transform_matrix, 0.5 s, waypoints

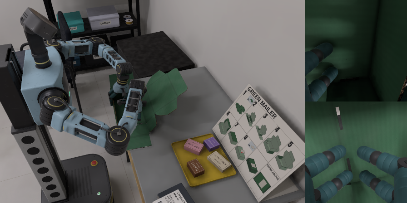R 412 -96 826, -9 12 -99, 20 97 10, 12, tips 19 -20 128, 19 9 125, -19 12 126, -19 -12 127. L 359 74 806, -23 1 -97, -97 1 24, 61, tips 19 41 131, 19 -37 131, -19 -33 131, -19 40 131. Base. Camera 239 -1083 1815, 20 72 -66, 96 -28 -2
right matrix: -0.976 0.197 -0.093 0.412 0.185 0.975 0.124 -0.096 0.115 0.104 -0.988 0.826; gripper: 0.012; thumb: 0.019 -0.020 0.128; index: 0.019 0.009 0.125; middle: -0.019 0.012 0.126; ring: -0.019 -0.012 0.127
left matrix: -0.009 -0.972 -0.235 0.359 -1.000 0.007 0.006 0.074 -0.005 0.235 -0.972 0.806; gripper: 0.061; thumb: 0.019 0.041 0.131; index: 0.019 -0.037 0.131; middle: -0.019 -0.033 0.131; ring: -0.019 0.040 0.131
base: 0.000 0.000 0.000

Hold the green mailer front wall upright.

right matrix: -0.957 0.263 -0.124 0.412 0.241 0.956 0.164 -0.106 0.162 0.127 -0.979 0.828; gripper: 0.046; thumb: 0.019 -0.031 0.132; index: 0.019 0.031 0.131; middle: -0.019 0.031 0.131; ring: -0.019 -0.031 0.131
left matrix: -0.008 -0.972 -0.236 0.360 -1.000 0.007 0.007 0.074 -0.006 0.236 -0.972 0.805; gripper: 0.059; thumb: 0.019 0.038 0.131; middle: -0.019 -0.037 0.131; ring: -0.019 0.037 0.131
